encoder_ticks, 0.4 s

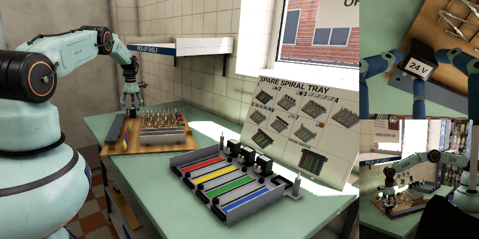R joints -47 70 43 -4 64 165, 463 511 67, 0 0 -100, -45 -89 0, 50, tips 0 -33 146, 28 17 146, -28 16 146. Torso joints 313. Base. Camera 8 -653 451, 52 78 -35, 83 -56 0
1512,2840,2538,2004,2776,3930,50,0,-33,146,28,17,146,-28,16,146,313,0,0,2048

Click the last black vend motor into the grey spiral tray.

1513,2844,2537,2004,2773,3930,41,0,-25,146,21,13,146,-21,12,146,313,0,0,2048
